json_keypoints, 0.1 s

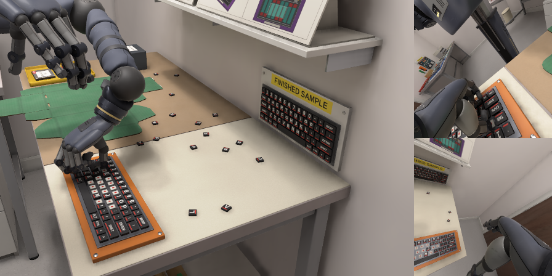R 515 34 313, 0 0 -100, 100 0 0, 96, tips 15 -12 123, 21 106 124, 4 106 125, -13 107 122, -28 104 102. L 405 202 14, 2 -11 -99, 68 73 -7, 15, tips 17 -26 105, 17 -68 107, 7 -43 74, -10 -40 66, -21 -39 60. Base. Camera 891 -382 485, -29 83 -47, 95 32 0
{"right": {"points": [514.9, 34.1, 433.0, 457.0, 34.1, 313.0, 573.0, 34.1, 313.1], "thumb": [14.9, -12.0, 123.1], "index": [21.1, 105.6, 124.2], "middle": [3.9, 106.3, 125.3], "ring": [-12.5, 106.7, 121.6], "little": [-28.1, 104.4, 102.2]}, "left": {"points": [402.9, 214.8, 133.2, 417.1, 214.4, 12.8, 393.6, 189.1, 15.1], "thumb": [17.1, -26.3, 104.6], "index": [17.5, -68.5, 107.2], "middle": [6.6, -43.4, 74.4], "ring": [-9.7, -40.2, 66.0], "little": [-21.0, -39.1, 59.6]}, "base": [0.0, 0.0, 0.000]}

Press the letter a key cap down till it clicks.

{"right": {"points": [516.6, 34.5, 432.9, 458.6, 34.5, 312.9, 574.6, 34.6, 312.8]}, "left": {"points": [403.3, 214.9, 129.0, 416.3, 214.3, 8.4, 392.4, 188.8, 11.1], "thumb": [16.7, -25.9, 106.8], "index": [16.5, -67.5, 108.2], "middle": [6.6, -43.4, 74.1], "ring": [-9.7, -40.1, 65.6], "little": [-21.6, -39.2, 59.0]}, "base": [0.0, 0.0, -0.001]}
